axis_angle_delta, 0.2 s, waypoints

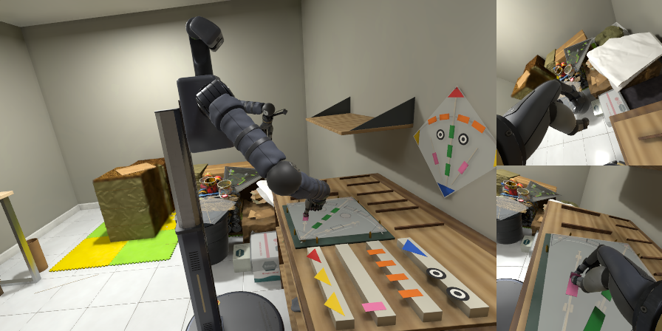R 403 -91 894, -24 28 -93, 57 81 9, 0, tips 17 39 125, 16 53 126, 6 44 72, -10 41 64, -21 39 58. L 399 439 1144, 0 0 -100, 0 -100 0, 33, tips 15 -23 125, 24 -71 126, 6 -71 125, -10 -40 66, -21 -39 59. Base. Camera 19 -1043 1427, 15 95 -27, 98 -18 -11

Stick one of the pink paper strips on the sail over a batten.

right position: 0.4 0.6 -0.2; rotation: -0.45 0.45 0.77 0.3; gripper: 0.0; thumb: -0.1 -0.5 0.0; index: -0.1 0.5 0.0; middle: 0.0 0.0 0.0; ring: 0.0 0.0 0.0; little: 0.0 0.0 0.0
left position: 0.2 0.1 -0.1; rotation: -0.58 0.82 0.04 0.5; gripper: 3.3; thumb: 0.0 0.0 0.0; index: 0.0 0.0 0.0; middle: 0.0 0.0 0.0; ring: 0.0 0.0 0.0; little: -0.1 0.0 0.0
base: 0.0 0.0 0.0
